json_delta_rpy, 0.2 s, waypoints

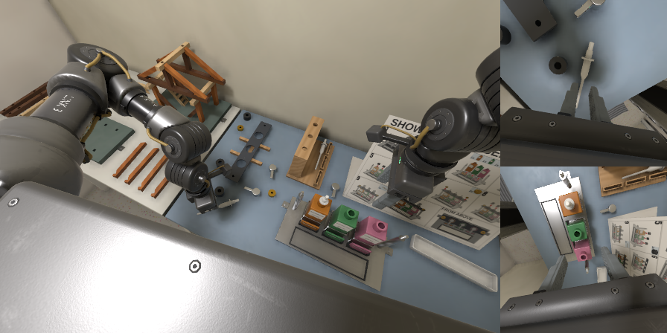R 386 -206 263, 0 0 -100, 99 -16 0, 60. L 316 202 63, 8 -12 -99, -82 -58 0, 21. Base. Camera 117 19 677, 50 15 -85, 29 -96 0

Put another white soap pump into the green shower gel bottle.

{"right": {"position": {"x": -1.0, "y": 0.6, "z": 1.0}, "rotation": {"roll": 0.0, "pitch": -0.1, "yaw": 0.0}}, "left": {"position": {"x": 21.3, "y": -28.4, "z": -1.1}, "rotation": {"roll": 14.1, "pitch": 8.9, "yaw": 0.6}}, "base": {"forward": -0.1, "left": 0.0, "turn_left": 0.0}}
